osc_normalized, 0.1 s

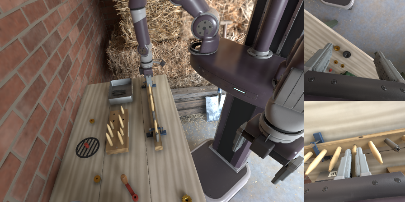R 233 -406 107, 0 1 -100, 46 89 0, 12. L 321 245 275, 0 0 -100, 0 100 0, 94. Base. Camera 624 291 684, -37 -65 -67, -83 56 -9

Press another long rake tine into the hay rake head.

[0.000, 0.000, -0.012, 0.000, 0.000, 0.000, 1.00, 0.000, 0.000, 0.000, 0.000, 0.000, 0.000, -1.00, 0.000, 0.000, 0.000]
